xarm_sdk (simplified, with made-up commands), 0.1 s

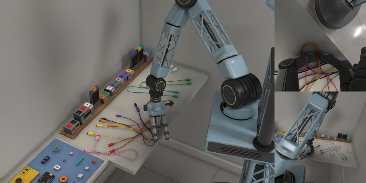R 470 -94 827, -4 14 -99, -48 86 14, 0, tips 0 -18 157, 30 125 157, 0 4 160, -30 122 160. Base. Camera 116 1435 2290, 22 -76 -61, -96 -27 -2
arm.set_servo_cartesian([469.6, -93.6, 826.9, 171.7, 2.2, -151.2])
arm.set_gripper_position(0)
arm.move_thumb(0.0, -18.5, 156.7)
arm.move_index(30.3, 124.7, 156.8)
arm.move_middle(0.0, 3.9, 159.6)
arm.move_ring(-30.3, 121.8, 159.6)
base.move(0.0, 0.0, 0.0)

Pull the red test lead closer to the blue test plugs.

arm.set_servo_cartesian([469.6, -93.7, 830.8, 171.4, 2.2, -151.2])
arm.move_thumb(0.0, -7.4, 152.7)
arm.move_index(30.3, 117.7, 162.8)
arm.move_middle(0.0, -8.1, 150.6)
arm.move_ring(-30.3, 117.8, 162.6)
base.move(0.1, 0.0, 0.0)
